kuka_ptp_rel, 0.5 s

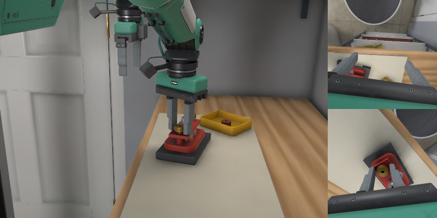R joints 85 18 -114 103 -101 67 -152, 484 -15 86, 0 0 -100, -88 48 0, 34. L joints 113 29 -135 144 73 -55 112, 313 150 181, 0 0 -100, 0 100 0, 110. Torso joints 727. Camera 621 -777 382, -21 93 -31, 97 23 1

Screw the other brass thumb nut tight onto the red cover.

R: PTP_REL {A1 -0.82, A2 0.44, A3 1.02, A4 0.13, A5 -0.74, A6 0.93, A7 12.66}
R: GRIP(0.0)
